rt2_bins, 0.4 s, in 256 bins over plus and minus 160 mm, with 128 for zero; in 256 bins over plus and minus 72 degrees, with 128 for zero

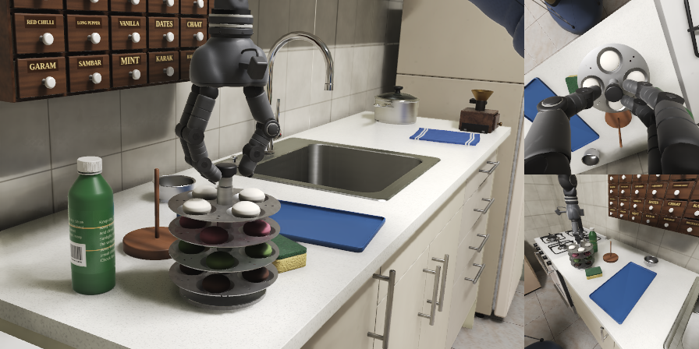R 614 -217 1103, -1 1 -100, 85 53 0, 34, tips 0 -29 176, 15 28 178, -15 27 178. Camera 501 608 1307, 7 -96 -25, -100 -9 4

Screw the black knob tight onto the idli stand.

0 130 127 129 128 127 202 198 128 128 128 128 127 128 128 128 128
